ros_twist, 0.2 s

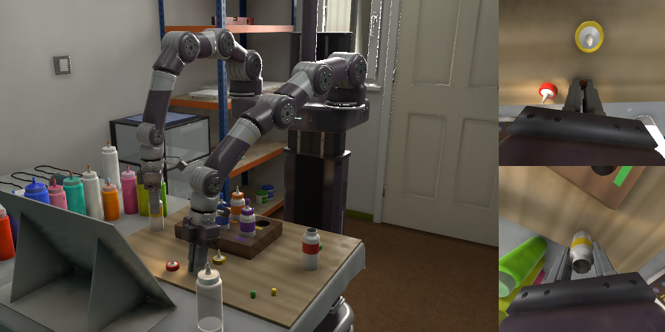R 498 -212 83, -1 0 -100, 74 67 -1, 40. L 627 58 25, 18 -4 -98, 22 97 0, 11. Base. Camera 1358 728 597, -78 -54 -30, -57 82 -1

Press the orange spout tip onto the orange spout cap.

right_twist: {linear: {x: 0.000, y: 0.000, z: 0.000}, angular: {x: 0.00, y: 0.00, z: 0.00}}
right_gripper: {position: 0.029}
left_twist: {linear: {x: -0.002, y: 0.001, z: 0.168}, angular: {x: 0.00, y: 0.00, z: 0.00}}
left_gripper: {position: 0.000}
cmd_vel: {linear: {x: 0.000, y: 0.000}, angular: {z: 0.00}}
